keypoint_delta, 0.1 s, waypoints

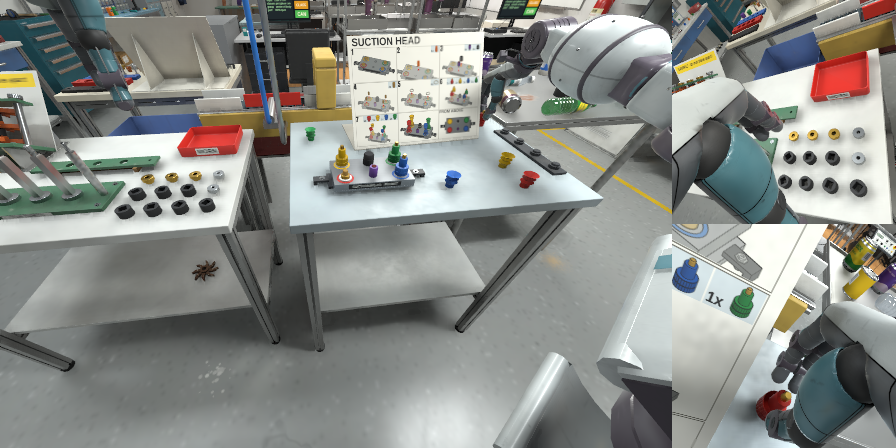R 517 330 887, 1 100 0, 1 0 100, 30, tips 21 33 153, 34 84 154, 9 83 155. L -333 113 410, 0 100 0, 62 0 -78, 119, tips 22 14 152, 30 -130 154, 6 -130 154. Base. Camera 378, 0 71 71, 100 0 0

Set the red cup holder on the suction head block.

R500504499500501497499501506t500500500i499500500m500501500 L500500500 B500501500
